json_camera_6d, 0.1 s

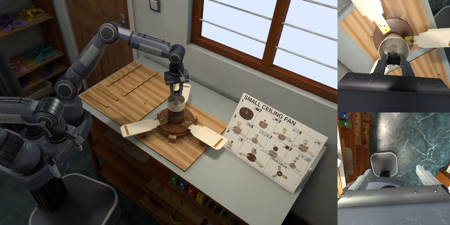R -339 160 992, 1 72 69, -39 64 -66, 110. L 37 -99 1462, 1 72 70, -98 14 -13, 34. Base. Camera 1201, -1 -72 -69
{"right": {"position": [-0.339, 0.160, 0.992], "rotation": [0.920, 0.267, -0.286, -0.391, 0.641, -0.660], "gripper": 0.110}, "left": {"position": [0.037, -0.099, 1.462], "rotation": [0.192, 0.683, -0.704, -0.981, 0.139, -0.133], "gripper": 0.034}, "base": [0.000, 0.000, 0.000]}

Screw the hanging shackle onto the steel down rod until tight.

{"right": {"position": [-0.339, 0.161, 0.992], "rotation": [0.920, 0.266, -0.287, -0.391, 0.641, -0.660], "gripper": 0.110}, "left": {"position": [0.037, -0.099, 1.462], "rotation": [0.054, 0.690, -0.722, -0.999, 0.042, -0.035], "gripper": 0.048}, "base": [0.000, 0.000, 0.000]}
